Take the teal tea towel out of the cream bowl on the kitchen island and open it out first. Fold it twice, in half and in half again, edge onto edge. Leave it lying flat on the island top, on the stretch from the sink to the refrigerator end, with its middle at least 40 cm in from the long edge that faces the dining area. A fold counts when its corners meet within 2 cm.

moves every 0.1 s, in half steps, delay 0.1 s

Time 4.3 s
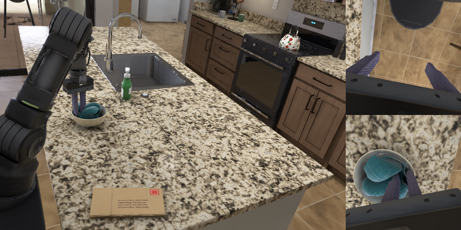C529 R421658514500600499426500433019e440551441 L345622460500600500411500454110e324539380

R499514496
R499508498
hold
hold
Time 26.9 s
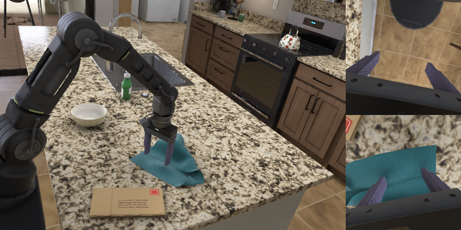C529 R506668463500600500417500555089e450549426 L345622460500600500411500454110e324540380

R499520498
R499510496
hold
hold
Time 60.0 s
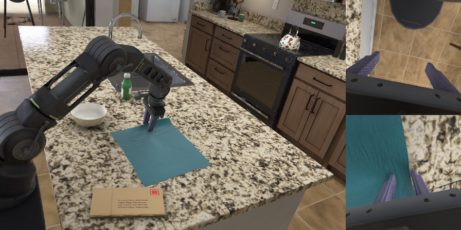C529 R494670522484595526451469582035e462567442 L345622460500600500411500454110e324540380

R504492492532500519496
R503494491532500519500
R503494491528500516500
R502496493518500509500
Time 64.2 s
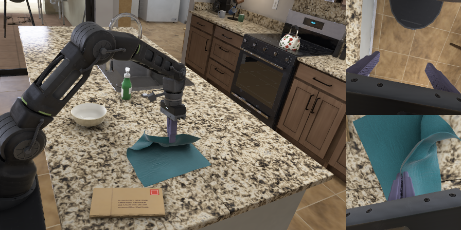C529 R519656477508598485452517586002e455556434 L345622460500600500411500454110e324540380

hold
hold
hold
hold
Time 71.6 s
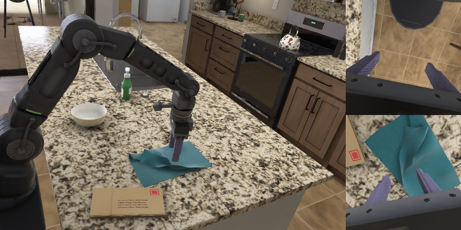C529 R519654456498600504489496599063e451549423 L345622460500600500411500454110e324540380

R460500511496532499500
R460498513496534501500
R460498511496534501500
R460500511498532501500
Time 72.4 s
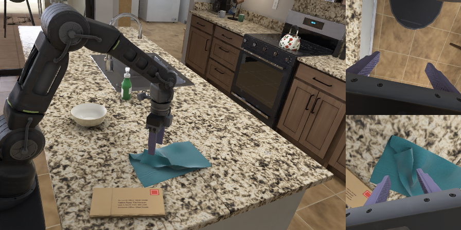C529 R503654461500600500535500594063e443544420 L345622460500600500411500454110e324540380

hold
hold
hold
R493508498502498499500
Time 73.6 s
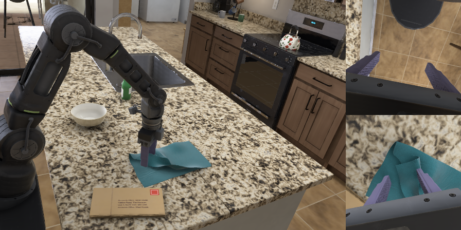C529 R498668460502600505532495595063e444544420 L345622460500600500411500454110e324540380

R499518498
R499514498
R499508498
hold
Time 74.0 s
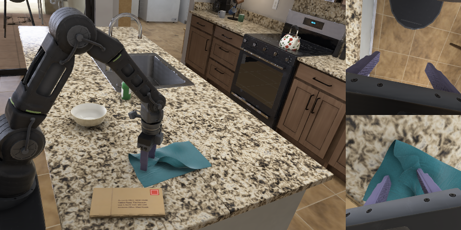C529 R498672460501600505532495595063e446546422 L345622460500600500411500454110e324540380

hold
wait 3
R499502503500500500490
R500502506498500501490
R503500508500498500490
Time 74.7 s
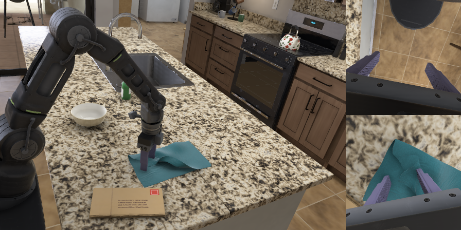C529 R498672461501600504532495595063e447546423 L345622460500600500411500454110e324540380

R503500508502498499490
R500500506502500499490
R500500506502500499490
R499500504502500499490
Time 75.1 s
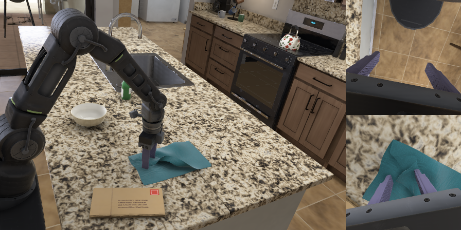C529 R499672462501600505531495595054e447547423 L345622460500600500411500454110e324540380

R498500501500500500493
hold
hold
hold
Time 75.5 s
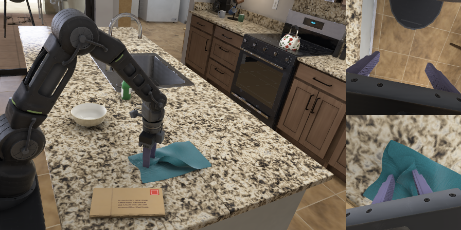C529 R499672463502600505531495595044e447547423 L345622460500600500411500454110e324540380

hold
hold
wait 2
R497500499493500504500
R497498499484500508496
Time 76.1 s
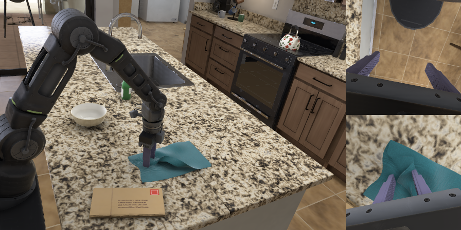C529 R499672463502600505531495595041e447547423 L345622460500600500411500454110e324540380

R500494500475500508500
R500494500473500509500e529524524
R498492501472500509500
R500492500469500508497
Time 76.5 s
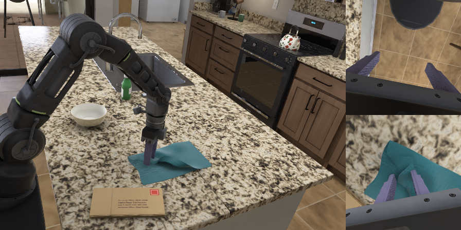C529 R499671463496599490531511594037e452550428 L345622460500600500411500454110e324539380

R499492503467500509500
R499490503468500511497
R501492502468500511500
R500496500468502511500e510556568
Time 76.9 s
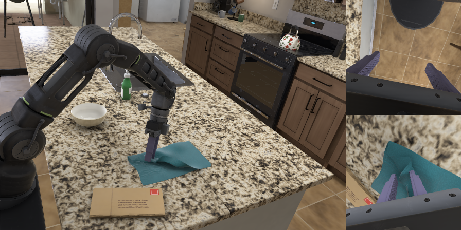C529 R499669464488594467529535589031e458559436 L345622460500600500411500454110e324539380

R498498501477500508500e478542579
R499496503e465522560
Re478508528
R501498497
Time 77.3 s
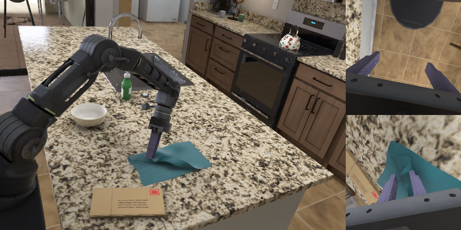C529 R500668465483586452527551582030e456567449 L345622461500600500411500454110e324539380

R501498497
hold
hold
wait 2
R499494498513500494500
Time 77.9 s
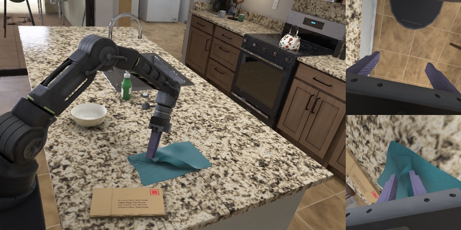C529 R500668465483586452527551582031e455567450 L345622460500600500411500454110e324539380

R500490500528500489500
R500486500534500489500
R501488502532500489500
R501492502521502493500
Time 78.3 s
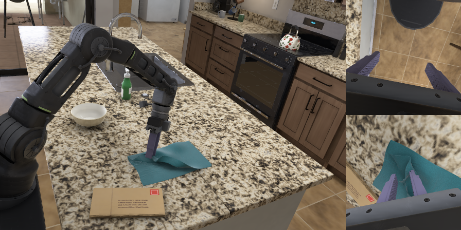C529 R500667465490595470530532590031e452558442 L345622460500600500411500454110e324539380

hold
R499500498500500500500
hold
hold
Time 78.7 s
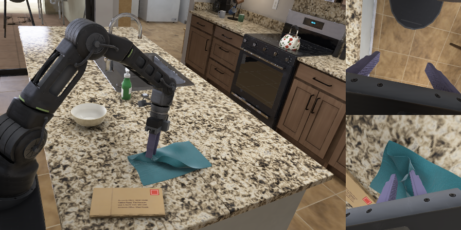C529 R500666466492597475531526591031e450554438 L345622461500600500411500454110e324539380

hold
hold
R499498496
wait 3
R503500501500500500490
R506502506500500500490
R507502508500500500490
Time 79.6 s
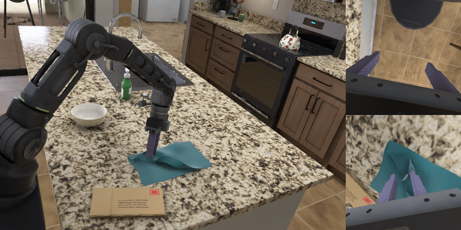C529 R501666466492597475531526591031e451554438 L345622460500600500411500454110e324539380

R506502506500500500490
R504500505500500500490
R504500505500500500492
R503500503502500499495
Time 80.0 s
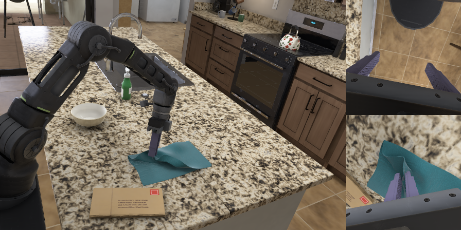C529 R502667468492596475531526591011e451556440 L345622460500600500411500454110e324539380

hold
R497498497500500500495
hold
hold
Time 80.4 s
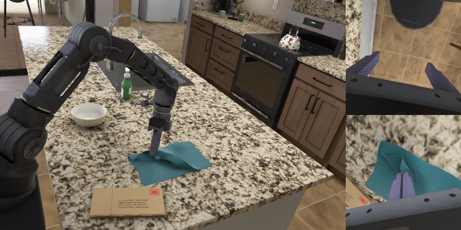C529 R502667468492597475531526591002e452557440 L345622460500600500411500454110e324539380

hold
R499498498
hold
R499496496504500499500
R497492492509502497500
R496486489515506495500
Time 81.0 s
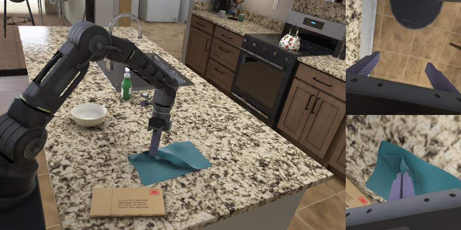C529 R502667468492597477531524592002e451556440 L345622461500600500411500454110e324539380

R496480482523510492500
R495478478530512490500
R493478479532512487500
R492480477528514489500
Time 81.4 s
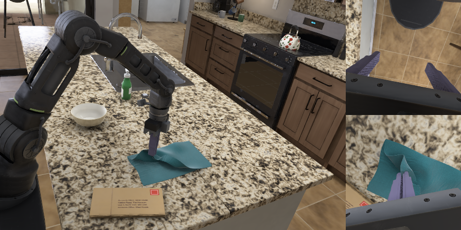C529 R501663464498600496539505592002e447548428 L345622460500600500411500454110e324539380

R491482473521518493500
R491484467511524496500
R491488461502530499500
R490494457498534501500
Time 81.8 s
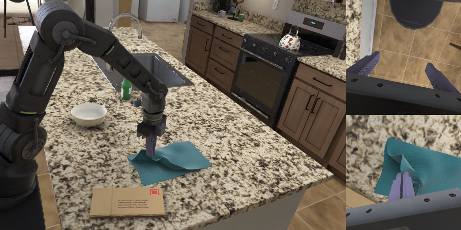C529 R500660458504600508553491584002e441542415 L345622460500600500411500454110e324539380

R490500457497534499500
R492504456501532496500
R494510458505530490500
R494516458509528484500
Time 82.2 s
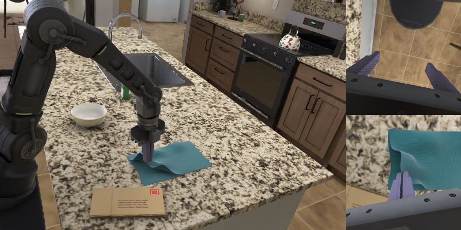C529 R498661449508599507572489568002e438540409 L345622460500600500411500454110e324539380

R496522461513528483500
R497524465513526481500
R499526473514520479500
R500522481516514478500
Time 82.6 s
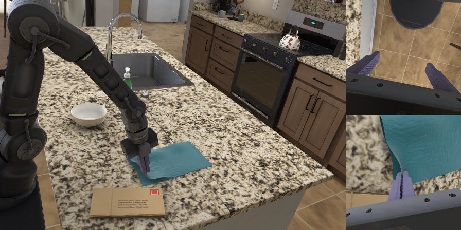C529 R498666441523596513582473551002e432538403 L345622460500600500411500454110e324539380

R501516485513512481500
R501510489506508487500
R499506496
hold
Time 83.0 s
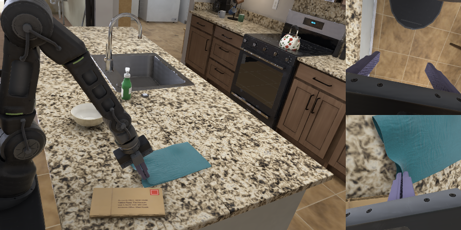C529 R498669439536591519581459542002e430538404 L345622460500600500411500454110e324539380

hold
R499504496501500502500
R499498498500500500500
hold
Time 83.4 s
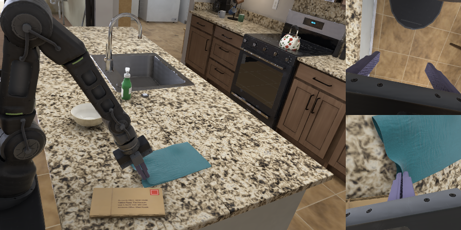C529 R498669439537591519581459542002e429538403 L345622460500600500411500454110e324539380

hold
hold
hold
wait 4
R497504497501500502522
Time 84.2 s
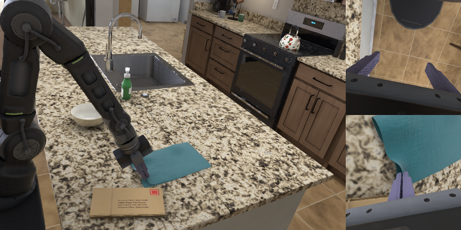C529 R498668439536591519581459542002e429538404 L345622460500600500411500454110e324539380

R497506497499500504500
R497506499497500505500
R503506501497502505500
R508498504497502505500
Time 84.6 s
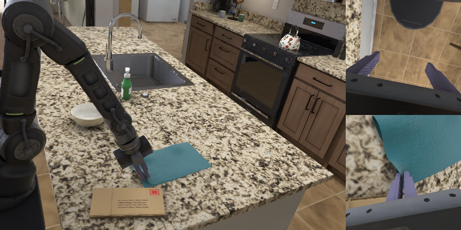C529 R498669439534592518581461543012e430538404 L345622460500600500411500454110e324539380

R508494504497500505500
R500494500498500507500
R492496496496500508500
R482496489493500511500
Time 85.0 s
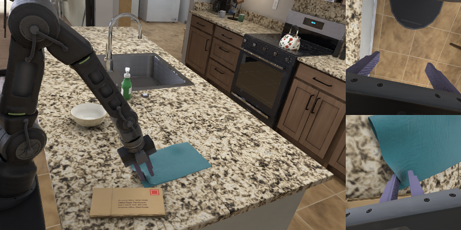C529 R499669440530594516583466543024e432539404 L345622460500600500411500454110e324539380

R474492485492500515500
R473482484491500518500
R474472485490500520500
R479458494488500521500
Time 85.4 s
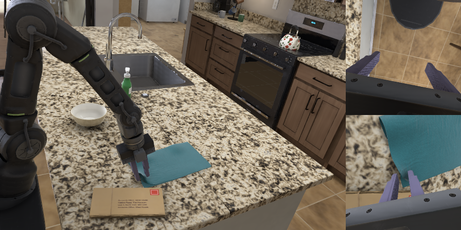C529 R495667437520597511586477545024e431538403 L345622460500600500411500454110e324539380

R485446505489500523500
R494444515490500520500
R501452521491500518500
R501470516
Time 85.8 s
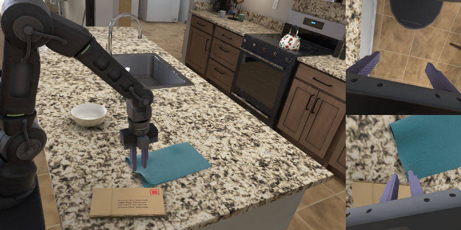C529 R492657438505600502589495546024e430538402 L345622460500600500411500454110e324539380

hold
R499498498
hold
hold
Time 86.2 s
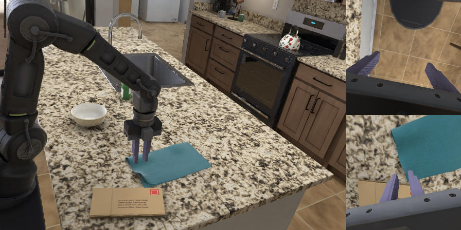C529 R492653440500600500589500546024e431538404 L345622460500600500411500454110e324539380

hold
hold
R499500498
hold
hold
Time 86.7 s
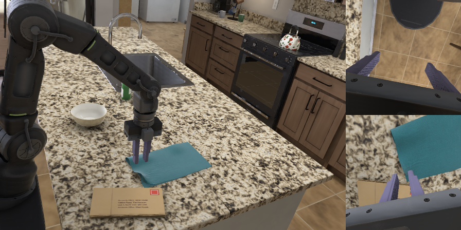C529 R492653440500600500589500546024e432538404 L345622460500600500411500454110e324539380

hold
R498504520500498500539
R496512544500496500500
R495520567500496500500
R494524584500494500500
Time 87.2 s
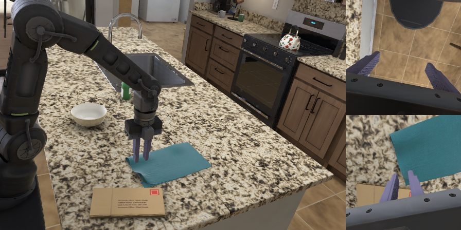C529 R492655445500600500588500547024e434539407 L345622460500600500411500454110e324539380

R494530589500494500500
R496536582500494500500
R496542552
R498544520
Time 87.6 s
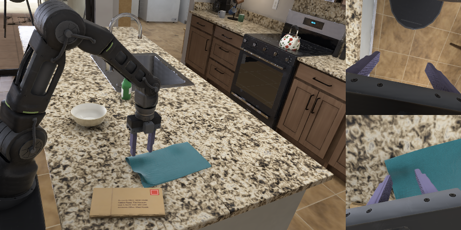C529 R492662464500600499586501551060e442543418 L345622460500600500411500454110e324539380

R499538503
R499530496
R499520496
R499512498
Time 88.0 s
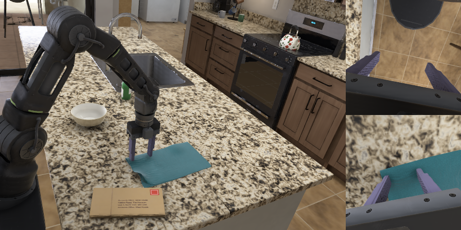C529 R491671466500600499586501551063e445546424 L345622460500600500411500454110e324539380

hold
hold
hold
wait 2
R501486497
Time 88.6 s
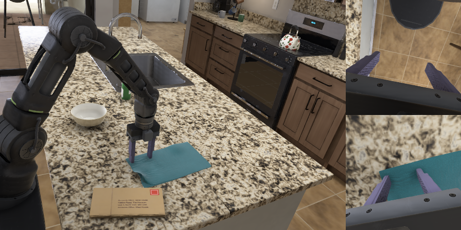C529 R491672466500600500586501551064e446546425 L345622460500600500411500454110e324539380

R508470497
R523456499502500499500
R543450503
R570462506
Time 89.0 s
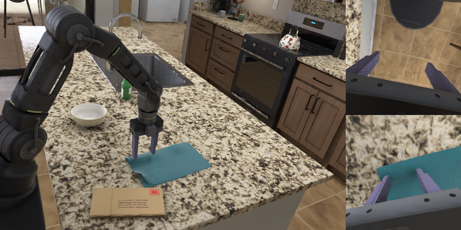C529 R495665466500600500586500551063e445545423 L345622460500600500411500454110e324539380

R592480510
R599490513
R601490513
R599488513
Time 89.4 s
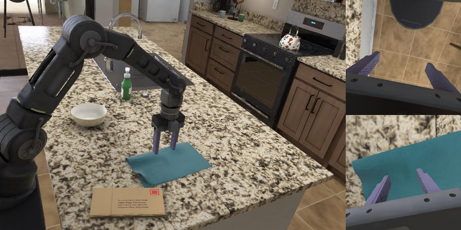C529 R515661469499600500586501551063e451551430 L345622461500600500411500454110e324539380

R601488513
R601488513
R597488514
R580490511
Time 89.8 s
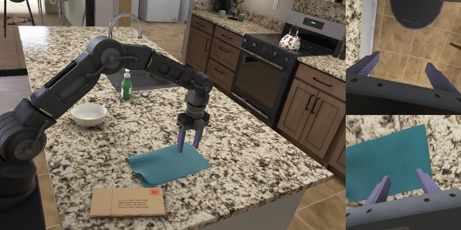C529 R537659472499600500586501551063e462564438 L345622460500600500411500454110e324539380

R558492508
R531492504
hold
hold
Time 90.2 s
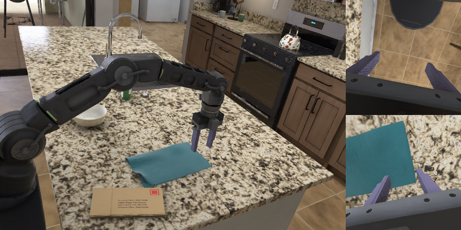C529 R548658474499600500586501551063e471577441 L345622460500600500411500454110e323539380

hold
hold
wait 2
R497496499
hold
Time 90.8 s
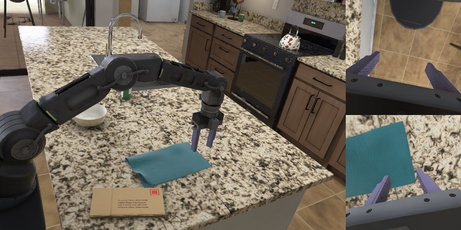C529 R548658474500600500586500551063e471576441 L345622460500600500411500454110e324539380

hold
hold
R483496487500494500460
R464494474500486500460
R442490460500480500460
